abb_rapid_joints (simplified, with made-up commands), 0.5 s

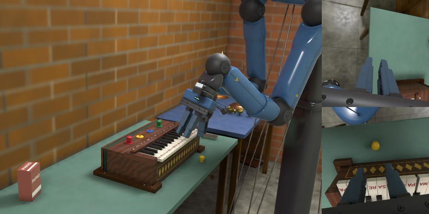R joints -20 -21 122 -6 -98 59, 306 -156 140, 8 -8 -99, 64 77 -1, 38. L joints 10 15 114 0 -101 -150, 576 305 322, 46 8 -88, 58 -78 23, 15. Torso joints 785. Base. Camera 946 1241 677, -29 -92 -27, -96 29 4
T_ROB_R: MoveAbsJ [-20.4,-21.1,122.3,-6.0,-98.5,59.0], v10, fine, tool0;
T_ROB_R: g_MoveTo 38.0;
T_ROB_L: MoveAbsJ [10.2,15.0,114.1,0.0,-101.1,-150.3], v10, fine, tool0;
T_ROB_L: g_MoveTo 14.5;
Set_torso [784.7];
Set_base [0.0,0.0,0.0];

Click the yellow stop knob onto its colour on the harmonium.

T_ROB_R: MoveAbsJ [-24.0,-21.3,110.6,-6.7,-86.6,68.5], v150, fine, tool0;
Set_base [0.2,0.0,0.0];
